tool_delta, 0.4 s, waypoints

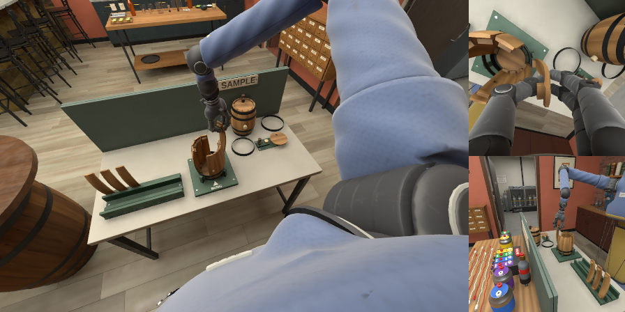R -70 609 663, 13 98 14, 65 -19 74, 3, tips 0 -13 176, 15 12 177, -15 12 177. Base. Camera 889, 0 79 62, 100 0 0

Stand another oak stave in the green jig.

R502460529500500501497t500521490i500483493m500483493 B500500499
